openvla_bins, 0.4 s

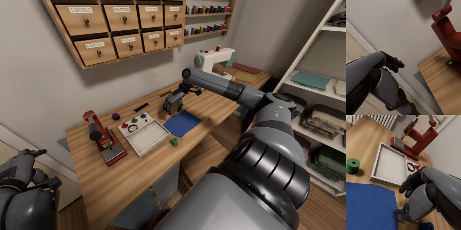R 6 -22 685, -1 72 69, -95 21 -24, 38, tips 17 18 124, 26 72 125, 6 72 125, -15 73 121. L -433 180 389, -28 43 86, 59 78 -20, 96, tips 17 13 122, 29 -106 123, 6 -107 125, -18 -107 121. Base. Head -41 43. Camera 554, 0 -73 -69

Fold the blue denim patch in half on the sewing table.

184 109 150 129 87 91 65 128 131 128 127 124 128 128 128 128 128 125 128 128 128 128 128 128 128 255 128 128 128 128 128 128 128 128 128 128 128 128 128 128 128 128 128
